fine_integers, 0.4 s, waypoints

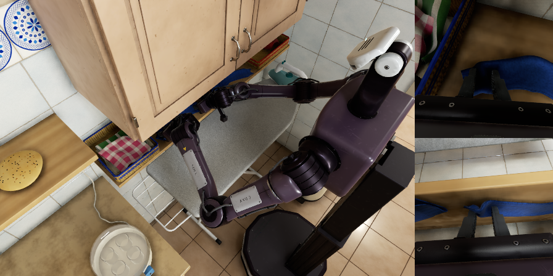R 651 55 1147, 70 0 -71, 0 100 0, 26. L 658 264 1148, 69 12 -71, 18 -98 0, 26. Base. Camera -3 674 2140, 41 -42 -81, -73 -68 -2
65147,5491,114735,22,23657,39,2558,65755,26405,114754,-28384,-2588,-11585,2573,0,0,0

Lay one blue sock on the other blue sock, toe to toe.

65177,5983,114246,15,23749,-8,1946,65935,25852,114526,-28413,-2529,-11515,1965,2,-8,-3
